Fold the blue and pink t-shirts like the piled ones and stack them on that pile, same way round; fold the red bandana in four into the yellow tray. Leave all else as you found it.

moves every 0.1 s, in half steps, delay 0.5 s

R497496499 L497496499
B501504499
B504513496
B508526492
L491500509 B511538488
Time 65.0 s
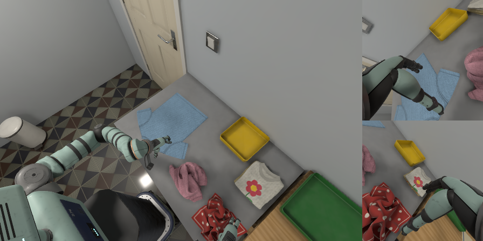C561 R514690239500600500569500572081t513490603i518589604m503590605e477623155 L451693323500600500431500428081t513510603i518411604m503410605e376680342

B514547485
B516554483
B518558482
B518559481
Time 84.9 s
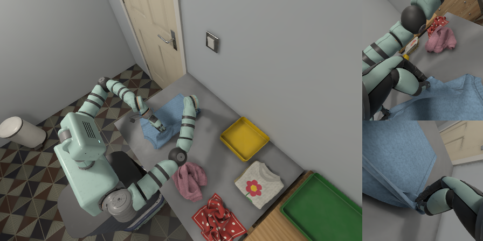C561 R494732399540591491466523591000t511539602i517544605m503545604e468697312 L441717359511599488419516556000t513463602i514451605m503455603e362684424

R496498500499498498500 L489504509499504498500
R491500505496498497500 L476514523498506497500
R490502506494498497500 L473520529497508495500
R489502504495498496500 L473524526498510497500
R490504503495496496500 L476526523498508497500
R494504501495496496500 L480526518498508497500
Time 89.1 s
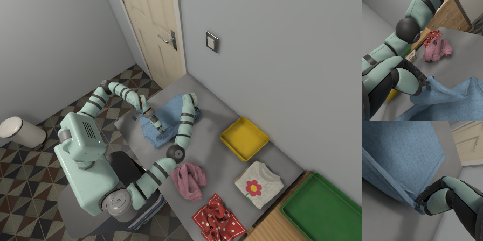C561 R495732397547587483463536586000t511539602i517544605m503545604e464694316 L442717358517597480432526569000t513463602i514451605m503455603e360690424

R493504499 L490528510493500495500
R496504500 L490526508494500494500
R495502498 L491524505494500494500
R496502497 L493524504494500494500
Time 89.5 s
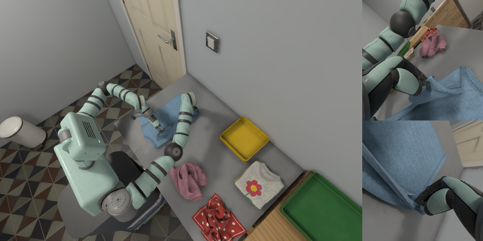C561 R494734399547587483463537586000t511539602i517544605m503545604e463694318 L438724362518596480433527569000t513463602i514451605m503455603e355694425

R498504497 L495524503495500496500
R496502497 L497520502495500496500
R497502495 L497518499495500496500
L497510499e496510497
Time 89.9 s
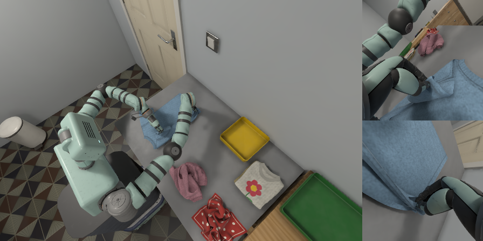C561 R493736400547587483463536586000t511539602i517544605m503545604e461694319 L436730364522594475434533567000t513463602i514451605m503455603e349700425

hold
R497496495
hold
hold
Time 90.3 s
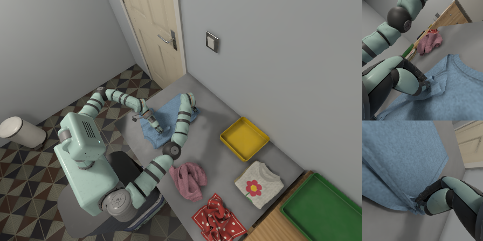C561 R492737400547587483463536586000t511539602i517544605m503545604e461694319 L436735365525592471435538566000t513463602i514451605m503455603e345706425

hold
R499496494
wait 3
R497496495t504515493i499487494m501494498 Lt502484493i503516494m501504499
R495496496t502502499i500497498m501499500 Lt501496498i503508497m501499500
R496496497t502493502i500503500m501503501 L497496499t499507502i503500500m501495502
R495494498t502486503i500509501m501507501 Lt498511502i502496500m500491501
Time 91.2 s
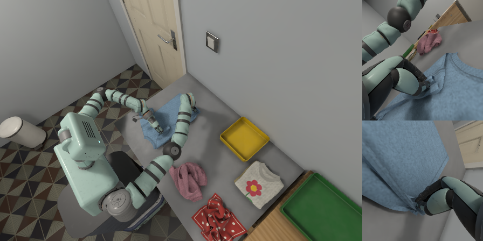C561 R492737400547587483463536586000t511539602i517544605m503545604e461695319 L435737365526592471435539566000t513463602i514451605m503455603e344707424

R495494498t502488503i500505501m500504500 L496496500i502496500m500493501
R495494498t501487501i500508500m500507500 L496494500t499510501i501493500m500493500
R495494498t500497500i500502500m500502500 L497494502i500497500m500498500
R495494498t500494500i500506500m500506500 L497494502t500509500i500494500m500495500
R495494498t500499500i500502500m500502500 L495494503t500504500i500497500m500498500
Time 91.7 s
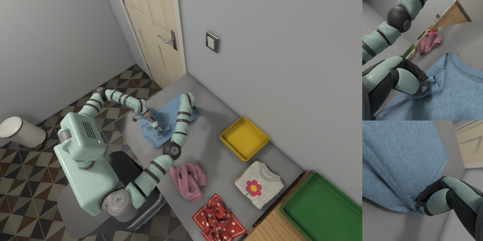C561 R492737401547587483463536586000t512536603i518547605m503548605e460695319 L435736366526592471435539566002t514466603i517452605m504452605e344707425

R493492499t500494500i500506500m500506500 L495494503t500505500i500494500m500494500
R493490499t500499500i500502500m500502500 L495494503t500502500i500497500m500497500
R493488499t500495500i500505500m500505500 L493490504t500504500i500495500m500494500
R493486499t500498500i500501500m500502500 L491488505i500497500m500497500
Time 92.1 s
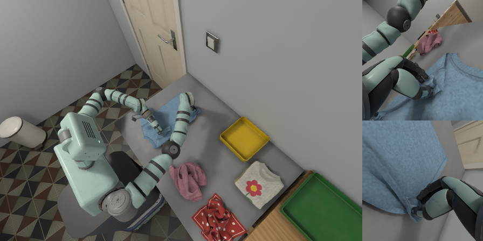C561 R491736402547587483463536586018t513524604i518554605m503554605e459694321 L434736367526592471435539566020t512478604i518445605m504445605e343706425

R493482499t500495500i500504500m500504500 L489484509t500505500i500495500m500495500
R492478498 L488480511
R493472495 L489476513504500503500
R494468490 L488472516507500508500
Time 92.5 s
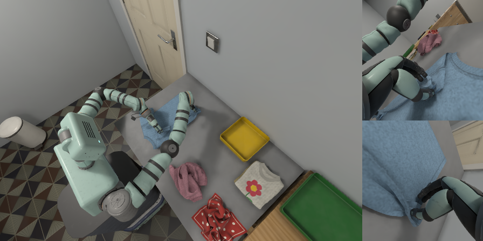C561 R490735403547587483463536586025t513520604i518558605m503558605e458693322 L433735368526592471435539566029t512481604i518440605m504440605e342705425

R492466482 L487466518509500509500
R489462476 L488460523509500509500
R489454472 L487454526509500509500
R491454471 L488452527508500507500
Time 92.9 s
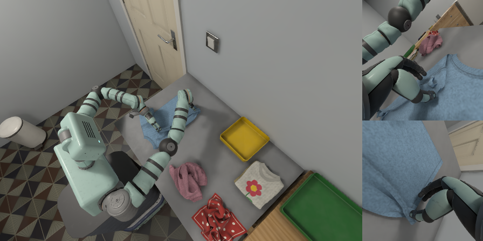C561 R489731404547587483463536586034t513516604i518562606m503563605e457690323 L431731371525593472435538566039t512486604i518435605m503435605e338702426

R493470479 L491468517
hold
L500496500501500502500
hold
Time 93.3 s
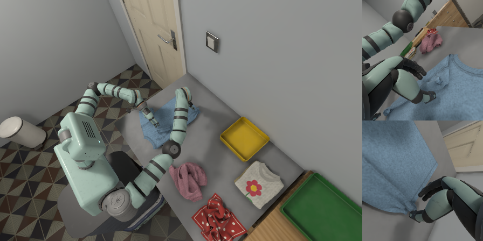C561 R488724401547587484463536586035t513515604i518563606m503563605e461690320 L428725376520595477433530568040t512487604i518435605m504435605e337696427

hold
L500498496
hold
R503496496505504504500t500502500i500499500m500499500 L504498491501494502500
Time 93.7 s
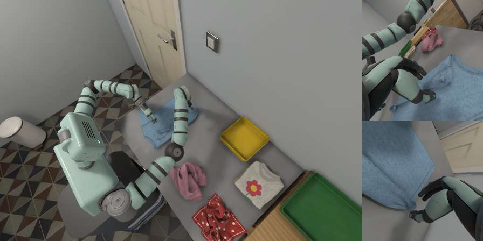C561 R486720398547587483463536586035t513515604i518563606m503563605e464690317 L427720380517596480432526569040t512487604i518435605m504435605e336690427

R510496497512512509500 L514498481503480505500
R515498494516516512500t500503500i500498500 L521498472504470507500t501499500i500501500m500501500
R515500494518518513500t500507499i500495499m500498499 L522498470502468508500
R513500495518518513500t500501500i500499500m500499500 L518500471502468508500t501498500
R511500496518518513500t500506499i500496499m500497499e517510481 L518502474501468506500t500494500i500503500m500501500
